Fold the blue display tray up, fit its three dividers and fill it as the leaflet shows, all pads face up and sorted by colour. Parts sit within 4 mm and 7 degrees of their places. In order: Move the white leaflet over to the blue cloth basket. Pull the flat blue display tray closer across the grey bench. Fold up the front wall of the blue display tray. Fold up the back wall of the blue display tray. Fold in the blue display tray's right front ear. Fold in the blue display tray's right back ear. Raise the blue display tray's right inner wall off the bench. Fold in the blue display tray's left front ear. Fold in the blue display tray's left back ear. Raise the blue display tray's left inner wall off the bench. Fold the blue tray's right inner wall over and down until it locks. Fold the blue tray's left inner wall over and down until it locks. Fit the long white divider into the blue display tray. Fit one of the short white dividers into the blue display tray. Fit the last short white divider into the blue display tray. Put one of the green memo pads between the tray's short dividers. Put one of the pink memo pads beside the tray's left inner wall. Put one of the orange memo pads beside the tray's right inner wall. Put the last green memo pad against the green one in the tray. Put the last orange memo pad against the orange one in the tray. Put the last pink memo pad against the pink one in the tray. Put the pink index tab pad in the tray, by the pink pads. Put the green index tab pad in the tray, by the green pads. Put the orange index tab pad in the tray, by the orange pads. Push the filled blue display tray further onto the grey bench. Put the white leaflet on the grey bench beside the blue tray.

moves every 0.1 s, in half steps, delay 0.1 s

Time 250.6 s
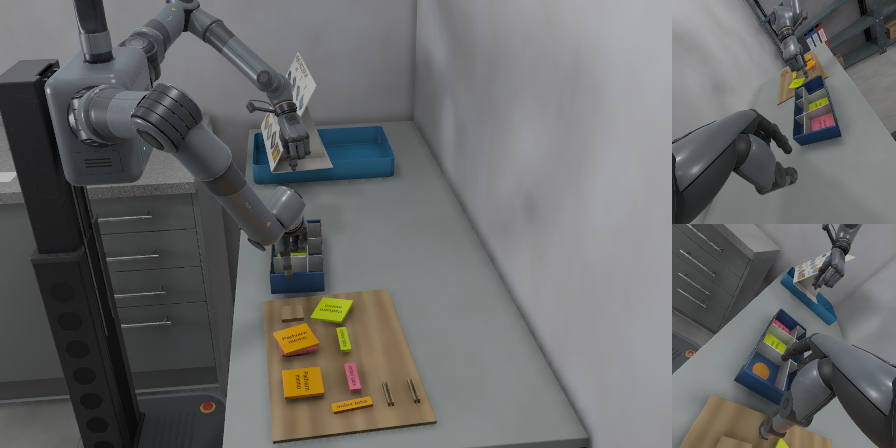C528 R467700577509600504501496600062t516493623i528599625m506544575r487540566e420591506 L464683685505600493453509588009t517472624i525435625m506456575r487460567e386589742

R501500388499498480500e406522445
R501500388501498480500e417518461
R503500386501498480500e425508470
R501502388501498480500
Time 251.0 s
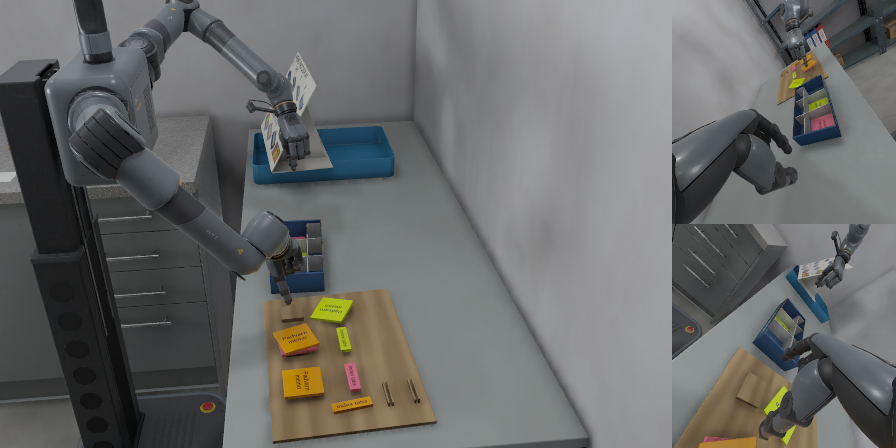C528 R468700552526597505499495600062t516493623i528599625m506544575r487540566e401594496 L464682685505600493453509588009t517472624i525435625m506456575r487460567e385589742

R501504390501498478500
R501506396501498478500
R501508400501498480500
R501512406501498482500
